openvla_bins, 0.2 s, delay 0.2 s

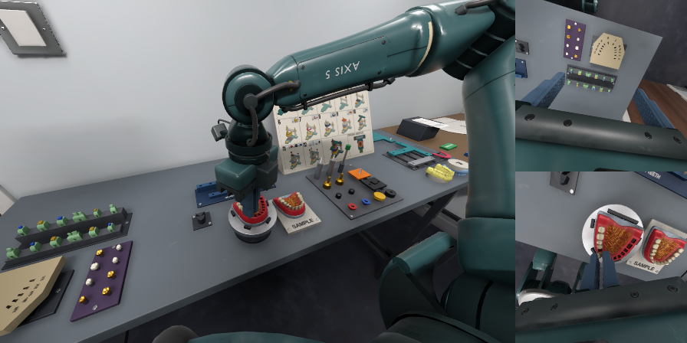R -14 72 338, -1 82 58, 57 -47 68, 7. L -384 -2 158, 0 82 57, -92 22 -32, 110. Base. Head -23 35. Camera 346, 0 -82 -57

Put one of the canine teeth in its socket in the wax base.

127 132 131 128 129 129 18 128 128 128 128 128 128 255 128 128 128 128 128
